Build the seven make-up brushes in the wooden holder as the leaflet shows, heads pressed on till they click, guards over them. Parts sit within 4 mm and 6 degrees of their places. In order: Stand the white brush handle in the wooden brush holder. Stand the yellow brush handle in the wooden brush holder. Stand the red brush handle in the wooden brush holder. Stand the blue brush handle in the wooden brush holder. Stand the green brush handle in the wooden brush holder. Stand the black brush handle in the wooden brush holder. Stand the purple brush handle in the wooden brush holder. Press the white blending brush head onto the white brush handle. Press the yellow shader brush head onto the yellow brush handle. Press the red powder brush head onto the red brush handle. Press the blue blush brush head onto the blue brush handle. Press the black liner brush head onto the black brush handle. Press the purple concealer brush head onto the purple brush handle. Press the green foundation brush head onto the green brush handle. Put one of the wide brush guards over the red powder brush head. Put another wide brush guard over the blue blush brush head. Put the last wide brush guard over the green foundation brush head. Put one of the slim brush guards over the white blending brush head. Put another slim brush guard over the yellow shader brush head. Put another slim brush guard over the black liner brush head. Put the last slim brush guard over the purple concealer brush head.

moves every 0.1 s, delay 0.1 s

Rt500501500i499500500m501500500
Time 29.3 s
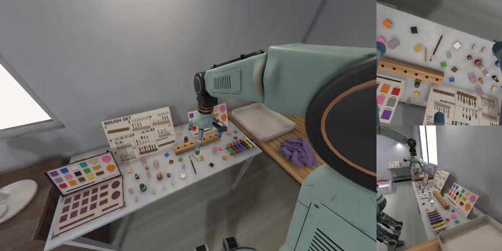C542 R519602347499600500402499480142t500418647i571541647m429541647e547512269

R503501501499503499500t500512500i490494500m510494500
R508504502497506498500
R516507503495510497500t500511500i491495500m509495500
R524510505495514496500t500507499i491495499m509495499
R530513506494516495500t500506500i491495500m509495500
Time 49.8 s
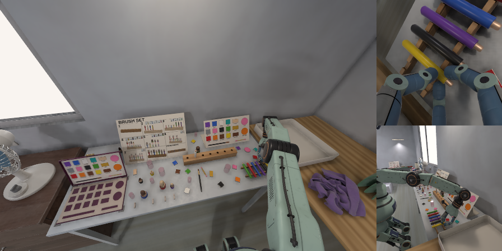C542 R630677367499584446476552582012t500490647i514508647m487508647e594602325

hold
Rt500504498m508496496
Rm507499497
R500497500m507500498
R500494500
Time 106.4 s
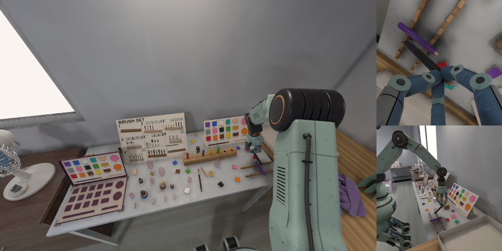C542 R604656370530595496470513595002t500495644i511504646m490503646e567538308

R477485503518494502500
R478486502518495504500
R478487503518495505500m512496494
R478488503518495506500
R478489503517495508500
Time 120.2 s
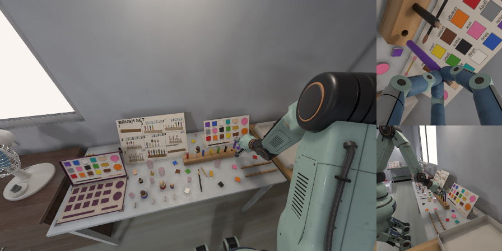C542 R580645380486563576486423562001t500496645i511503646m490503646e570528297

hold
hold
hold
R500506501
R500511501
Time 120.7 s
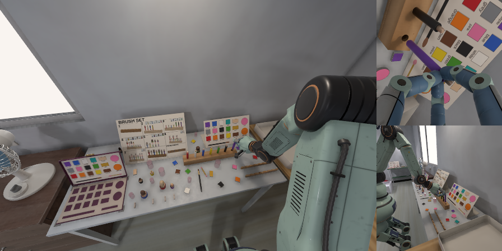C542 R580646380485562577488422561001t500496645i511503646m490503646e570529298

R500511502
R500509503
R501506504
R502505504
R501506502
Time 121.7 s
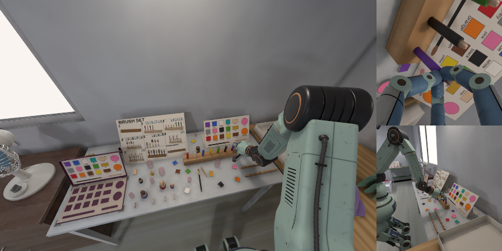C542 R580658381485563577488422561001t500496645i511503646m490503646e573537306

R500507500
hold
R500501500
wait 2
Rt500500499i492498496m508498496
Rt500493501i499502498m501502498
Rt500488502i504504500m496505500
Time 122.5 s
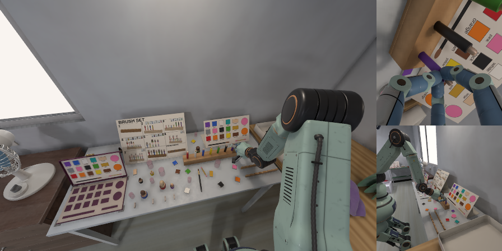C542 R580661381485562577488422561003t500494644i511504646m489504646e574540308

Rt500489502i504505500
Ri505505501m495505501
Ri502502501m498502501
hold
R500498499t500494500i505502500m495503500
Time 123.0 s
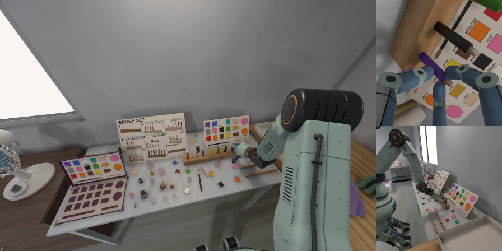C542 R580661381485563577488422561018t500483646i515509647m485509647e574540308

R500492493499500499500
R498485487497500498500i504502500m496502500
R485480485493500494500
R470479487489499490500
R459479489488497489500
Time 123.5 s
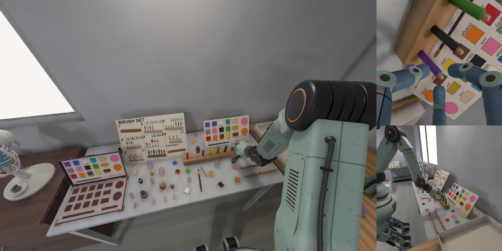C542 R576654376489569572483428567028t500477646i519511647m481511647e570533302

R454481490488495490500
R452483491488494491500
R451484491488494493500
R450486492489495493500
R452488493489495494500
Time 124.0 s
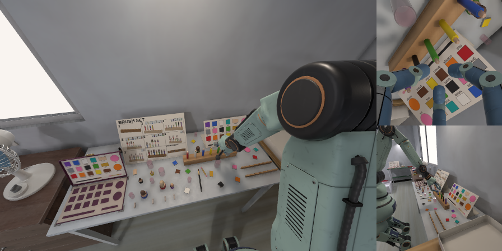C542 R548644370497585553464450579028t500477646i519511647m481511647e551520286

R449490492488494494500
R448492492487494495500
R447494493486495496500
R449496494485496496500
R457501495485497496500
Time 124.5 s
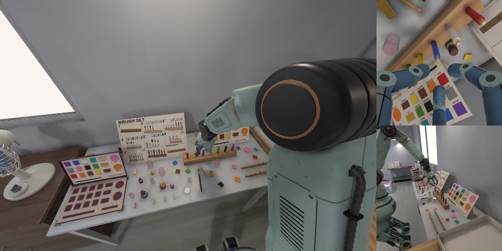C542 R521640365502595530453474584028t500477646i519511647m481511647e541521286

R467506497485498496500
R480509499488500497500
R491509500492501498500
R497506500
R500503500499500500500
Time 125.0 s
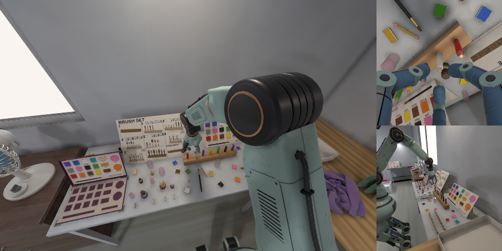C542 R511643364507599512451493587028t500477646i519511647m481511647e535527294

hold
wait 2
B500502500
B501506500
B503511500
B505515500
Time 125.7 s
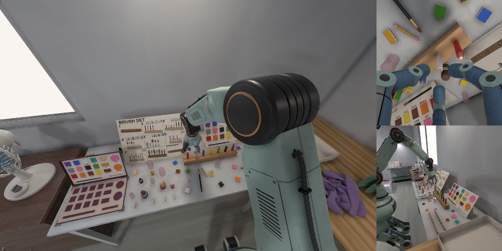C542 R510644364507599512451493587028t500477646i519511647m481511647e534527294

B506519500
B506523500
B507527500
B508530500
B509532500
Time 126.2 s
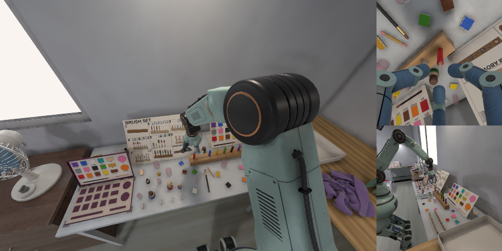C542 R511643364507599512451493587028t500477646i519511647m481511647e533527294

B509534500
B510536500
B510536500
B511537500
B511538500
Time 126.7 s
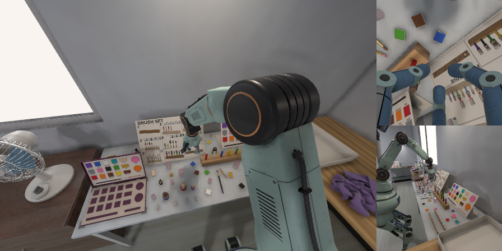C542 R511644364507599512451493587028t500477646i519511647m481511647e533527294

B510538500
B510536500
B510535500
B509533500
B508530500
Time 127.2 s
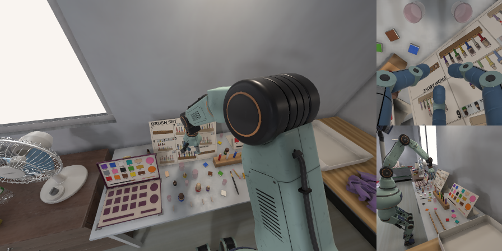C542 R511643364507599512451493587028t500477646i519511647m481511647e535527294

B508528500
B507525500
B506521500
B505517500
B504513500
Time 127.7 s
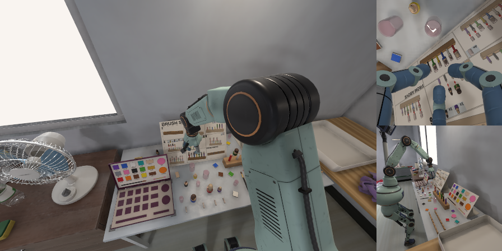C542 R511644364507599512451493587028t500477646i519511647m481511647e535527294

B502509500
hold
hold
hold
hold
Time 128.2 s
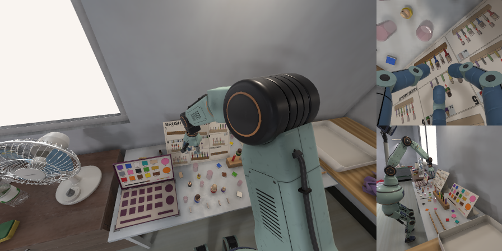C542 R511644364507599512451493587028t500477646i519511647m481511647e535527294

R499500500
hold
hold
R500497500
R500484500
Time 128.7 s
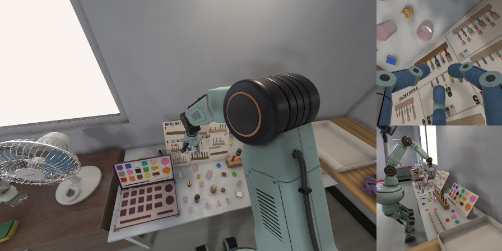C542 R511643364507599512451493587028t500477646i519511647m481511647e535527294

R500468500
R500455500
R499449499
R495449496
R487452492499500499500
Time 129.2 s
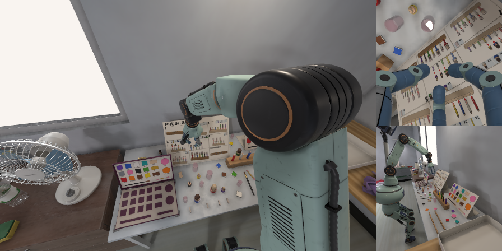C542 R510622363506599513451492587028t500477646i519511647m481511647e539520284

R474459492
R461467494499501499500
R454478503
R450487512499500499500
R450497519
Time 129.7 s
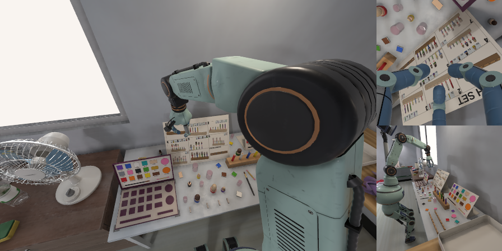C542 R495605361508599511451494587028t500477646i519511647m481511647e534520283

R451504523
R453512526500500500500
R456519528
R460528528500500500500
R465534527
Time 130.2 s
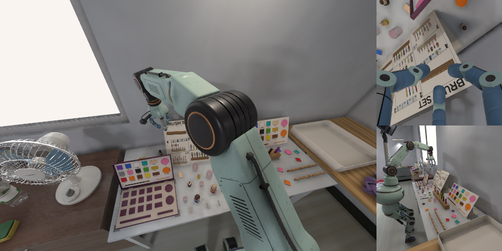C542 R469607373509599510451496587028t500477646i519511647m481511647e516539298

R471541524
R477546520501500500500
R484551515
R490554510500500500500
R495554506
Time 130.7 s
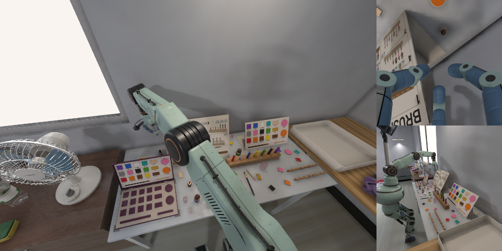C542 R455630384510599509451497587028t500477646i519511647m481511647e503568310

R498554503
R499552501
R499547500
R500541500
R500533500
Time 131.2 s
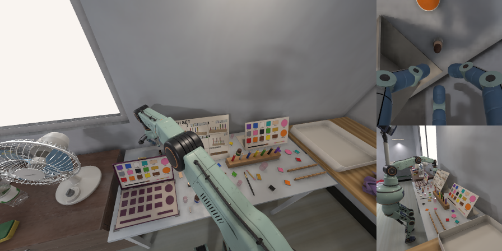C542 R453658385510599509452497587028t500477646i519511647m481511647e500581313

R500518500
hold
hold
hold
hold
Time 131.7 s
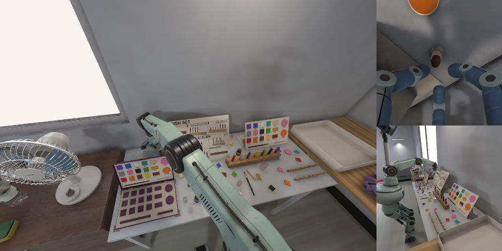C542 R453667385510599509451497587028t500477646i519511647m481511647e500584314

R502495497499496499500
R504491494497493498500
R504497494497493498500
R503507496498495498500
R502508498
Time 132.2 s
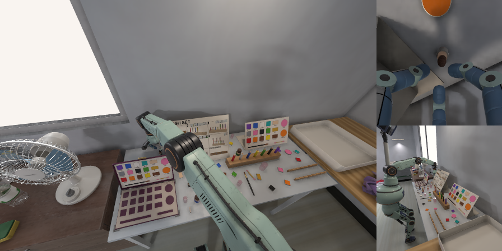C542 R455666383512599507443501582028t500477646i519511647m481511647e500582313

hold
hold
R498503501501500502500
R497508502503499503500
R498513502
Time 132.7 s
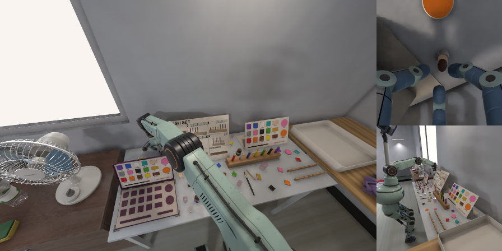C542 R454669383510599509443498582028t500477646i519511647m481511647e501581313

R499517501
R500518500
R500515500
R500512500
R500509500
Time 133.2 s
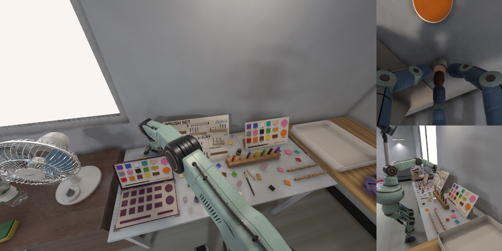C542 R454677384510599510442498582028t500477646i519511647m481511647e500586314

R500505500
hold
hold
Rt500505500i496498500m504498500
hold
Rt500505500i495498500m504497500
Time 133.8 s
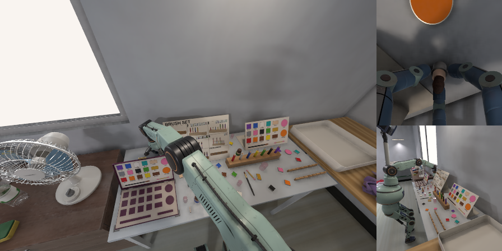C542 R454678384510599510443498582025t500479647i518510647m482510647e500587314

Rt500505500i495498500m505497500
Rt500505500i495497500
Rt500505500i496497500m505498500
Rt500502499i497498498m503499498
Rt500505497i492495495m508495495
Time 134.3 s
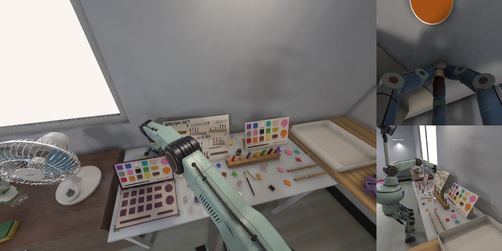C542 R454678384510599510443498582015t500485647i513508648m486508648e500587314

Rt500509495i487492492m513492492
Rt500511494i486492492m514492492
hold
Rt500510495m513493493
R500498500
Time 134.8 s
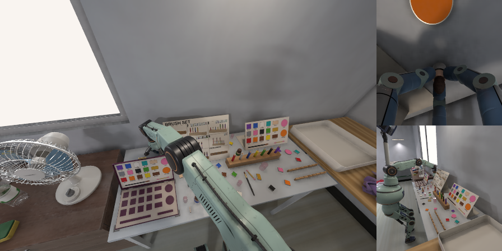C542 R454678384510599510443498582013t500486646i512507646m488507646e500587314

R500496500
R500492500
R500487500
R500485500
R500486500
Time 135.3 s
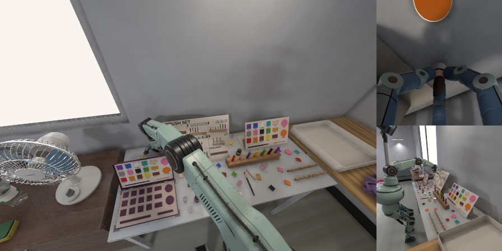C542 R454674384510599510443497582013t500486646i512507646m488507646e500585314

R500491500
hold
R500499500
hold
Rm512492493
R500491500t500515492i480489487m519488488
R500476500t500519489i475486482m524485483
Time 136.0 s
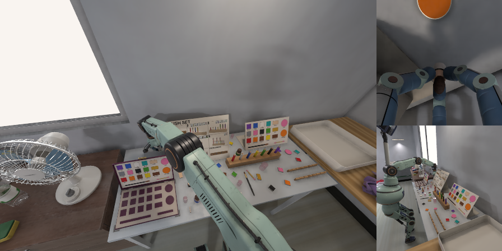C542 R454671384510599510442498582013t500486646i512507646m488507646e500582313

R500461500
R500451500t500520489
R500446499
R501446499
R503447500500499500500
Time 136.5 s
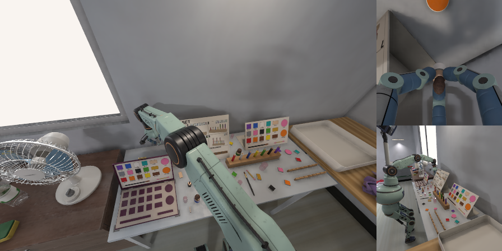C542 R454647384509599510442497582012t500486646i512507646m488507646e503569310

R505446500500498500500
R509447498499498499500
R514449498499497499500
R520451497499496500500
R527453496499496500500
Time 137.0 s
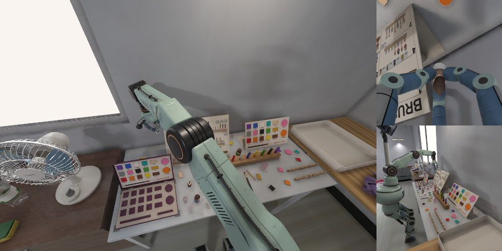C542 R459618383509599510438498579011t500486646i512508646m488507646e508557307

R533457496499496500500
R538461495499495500500
R543468493499494500500
R547475493499494500500
R550481493499494500500
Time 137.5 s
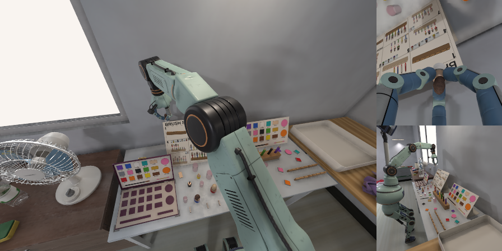C542 R476598381507599510432498573011t500486646i512508646m488507646e519540301

R551487493500494500500
R553492493500494499500
R553497492499494499500
R553501492499494500500
R553503493499494500500
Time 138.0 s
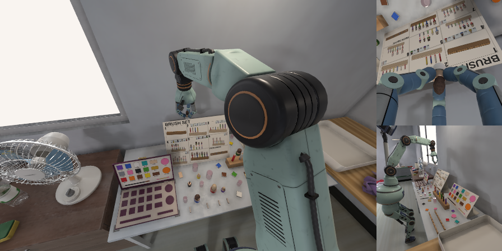C542 R508592376506599510423498564011t500486646i512508646m488507646e539523288

R553506493499494500500
R553509493499494500500
R552511492499494499500
R552513492499495499500
R551515493499495500500
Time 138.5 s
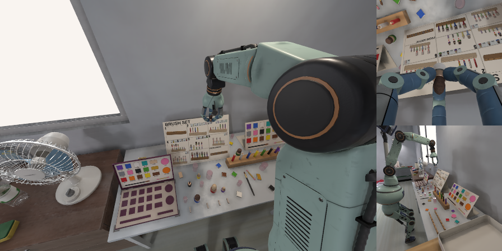C542 R537597372504599510416498555011t500486646i512508646m488507646e549517281

R552516493499494500500t500519489i476485482
R550518493500494500500
R549520493500494499500
R549521493499494499500
R548522494499494500500
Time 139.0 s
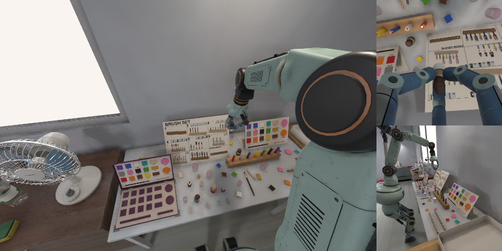C542 R565606369502600509411498545011t500486646i512507646m488507646e556517281

R547525494499493500500
R545528493500492499500
R535534495500494499500
R519544497500496500500
R507550499500497500500
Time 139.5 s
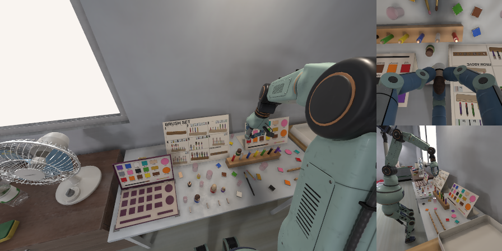C542 R586620366501600509406498534011t500486646i512507646m488507646e562519285

R502548500
R500543500
R499537500
R499525500
R499510500
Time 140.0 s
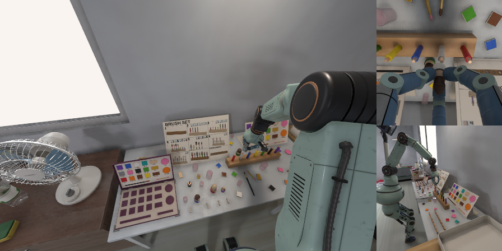C542 R588646365501600508405498532011t500486646i512507646m488507646e566528297

hold
hold
hold
R500503502500500501500
R499505503500500503500
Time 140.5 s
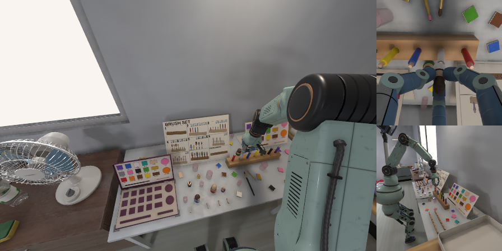C542 R588648366501600509405498532011t500486646i512507646m488507646e566528298

R499505502
R499504501
R499503501
R500503502
R500503503
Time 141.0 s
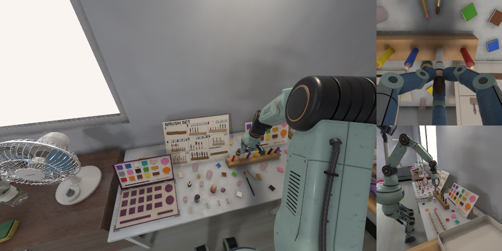C542 R587650366498600509405496532011t500486646i512507646m488507646e567529299

R500503502
R500504500
R500505499
R500507499
R500509499i477484483
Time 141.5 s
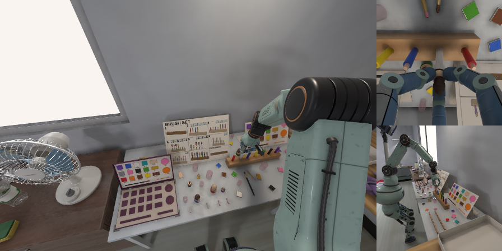C542 R587651367498600509405496532011t500486646i511507646m488507646e567530300

R500509500
R500509500
R500508500
R500507500
R500504500i476486483m525486482
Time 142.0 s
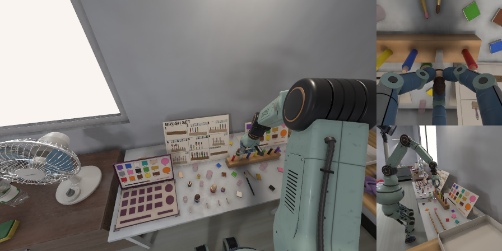C542 R587653367498600509405496532011t500486645i511507645m488507646e568531301

R500501500
R500501500
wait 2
R500501500t500510495i487492492m513492492
Rt500499500i499500500m501500500
Rt500498500i502501500m498501500
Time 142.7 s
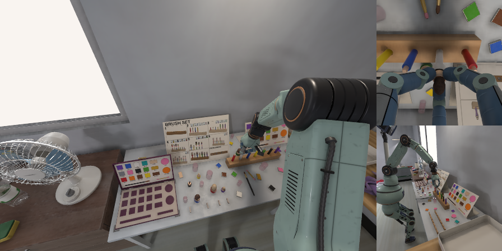C542 R587653367498600509405496532012t500486646i512507646m487507646e567531301

Rt500496500i503502500m497502500
Rt500496500i503502500m497502500
hold
Ri503501500m498502500
Rt500499500m498501500
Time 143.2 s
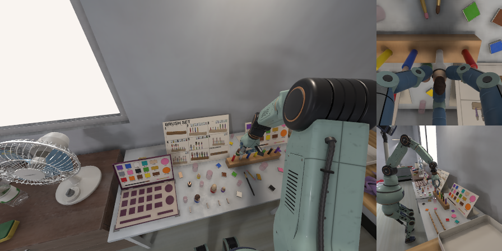C542 R587653367498600509405496532022t500481646i516510646m483509646e567531301

R500493500t500498500i502501500
R500480500
R493471498499502500500t500498501i502501501m498501501
R480470494498506500500m498501500
R466477490498508500500
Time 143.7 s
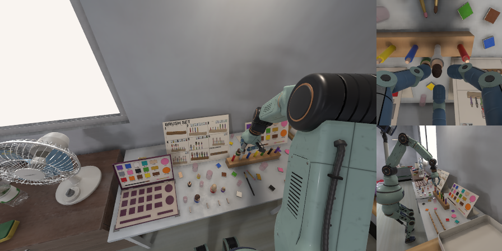C542 R585644366499600508406496534026t500479646i518511646m482510647e566528297

R457488487499508500500t500499500
R452497486499508500500i501500500
R450502485498508500500
R450505485498508501500
R451506486498507501500
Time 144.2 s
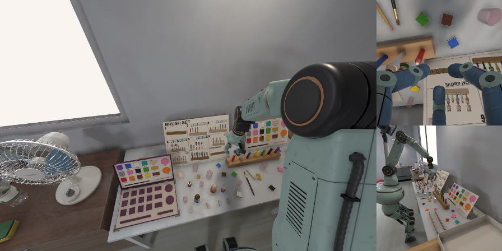C542 R560640359500600506413497549029t500477647i519511647m480511646e556521289

R451508485498507501500
R451509485499507501500
R453510486499507501500
R453511486499507501500
R452513486498507500500
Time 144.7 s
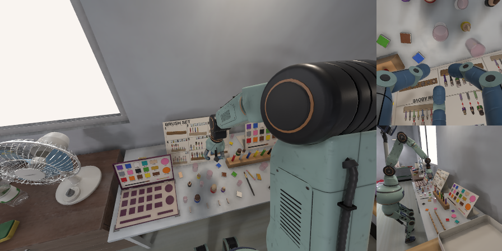C542 R531645350500600503421498561029t500477647i519511647m480511646e545521288

R453515486498507500500
R455518487499507501500
R460520488499507501500
R469520491499507501500
R481518495499505501500
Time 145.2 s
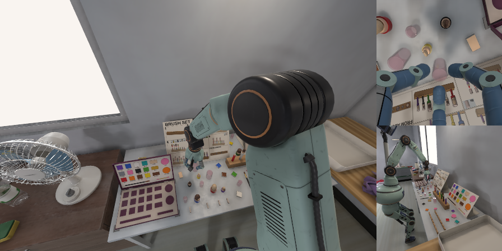C542 R510654343501600500429501570029t500477647i519511647m480511646e536525291

R491513497499503501500
hold
hold
R500500500
hold
B500498500
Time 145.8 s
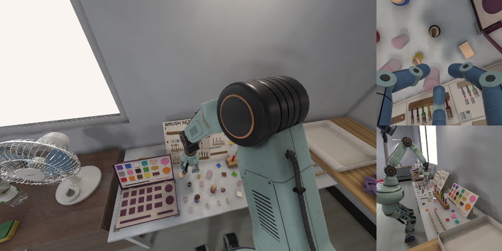C542 R506659342500600499432501573029t500477647i519511647m480511646e532528294

B500493500
B500486500
B500480500
B501474500
B501470500
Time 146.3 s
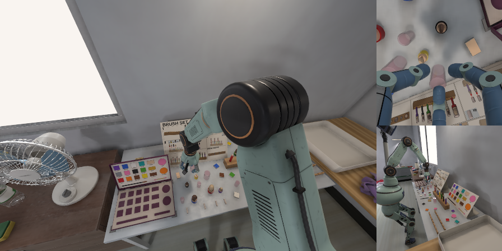C542 R506659342500600499432501573029t500477647i519511647m480511646e533528294

B500468500
B500467500
B500467500
B501469500
B501474500
